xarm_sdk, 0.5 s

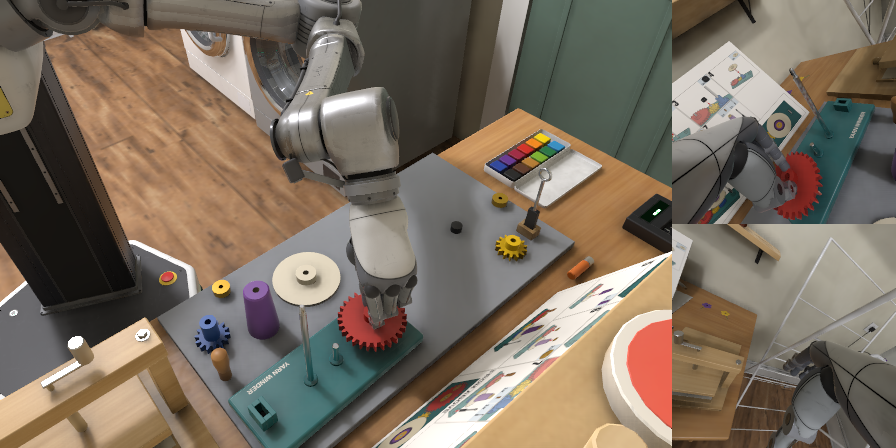R 562 7 291, 0 0 -100, 100 0 0, 104, tips 9 -10 133, 25 112 135, 7 113 135, -11 113 131. L 569 546 78, 1 0 -100, -100 3 -1, 7, tips 16 -33 134, 17 -64 135, 7 -48 68, -11 -47 60. Camera 961 406 651, -68 17 -71, 27 96 -3
right.set_servo_cartesian([562.2, 6.9, 290.5, -179.9, 0.1, 90.0])
right.set_gripper_position(850)
right.move_thumb(8.8, -9.9, 133.1)
right.move_index(24.9, 112.2, 134.9)
right.move_middle(6.5, 112.7, 135.4)
right.move_ring(-11.4, 113.1, 131.4)
left.set_servo_cartesian([569.1, 545.6, 77.8, -179.4, -0.2, -91.7])
left.set_gripper_position(57)
left.move_thumb(15.7, -32.8, 133.6)
left.move_index(17.0, -63.6, 135.1)
left.move_middle(6.9, -48.5, 67.8)
left.move_ring(-10.8, -46.7, 60.5)

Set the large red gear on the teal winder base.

right.set_servo_cartesian([562.0, 6.9, 290.6, -180.0, 0.1, 90.0])
left.set_servo_cartesian([569.2, 545.6, 65.1, -179.4, -0.2, -91.7])
left.set_gripper_position(0)
left.move_thumb(17.7, -51.8, 127.6)
left.move_index(19.8, -45.8, 128.3)
left.move_middle(6.9, -48.5, 67.7)
left.move_ring(-10.8, -46.8, 60.5)
